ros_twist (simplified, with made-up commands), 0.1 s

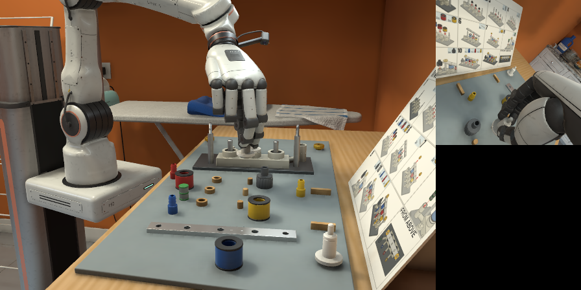R 608 -73 122, 3 -4 -100, 72 -69 5, 9, tips 21 50 176, 34 80 179, 9 81 178, -14 60 80, -31 59 72. Base. Camera 957 -792 320, -48 84 -26, 87 50 -1

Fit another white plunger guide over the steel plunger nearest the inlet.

twist: {linear: {x: 0.003, y: 0.226, z: 0.030}, angular: {x: 0.03, y: 0.01, z: 0.02}}
gripper: {position: 0.000}
thumb: {thumb_x: 0.000, thumb_y: 0.000, thumb_z: 0.000}
index: {index_x: 0.000, index_y: 0.000, index_z: 0.000}
middle: {middle_x: 0.000, middle_y: 0.000, middle_z: 0.000}
ring: {ring_x: 0.000, ring_y: 0.000, ring_z: 0.000}
little: {little_x: 0.000, little_y: 0.000, little_z: 0.000}
cmd_vel: {linear: {x: 0.000, y: 0.000}, angular: {z: 0.00}}
